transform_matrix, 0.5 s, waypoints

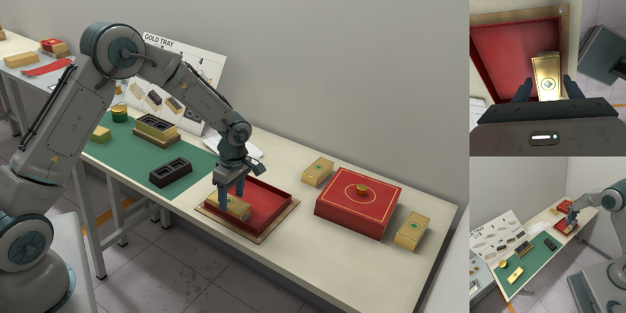R 561 129 55, 0 0 -100, -87 -48 0, 64. Base. Camera 195 -648 777, 36 75 -56, 91 -41 3
matrix: 0.484 -0.875 0.001 0.561 -0.875 -0.484 0.000 0.129 0.001 -0.001 -1.000 0.055; gripper: 0.064
base: 0.000 0.000 0.000

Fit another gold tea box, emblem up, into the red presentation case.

matrix: 0.489 -0.872 0.001 0.562 -0.872 -0.489 -0.002 0.129 0.002 0.000 -1.000 0.101
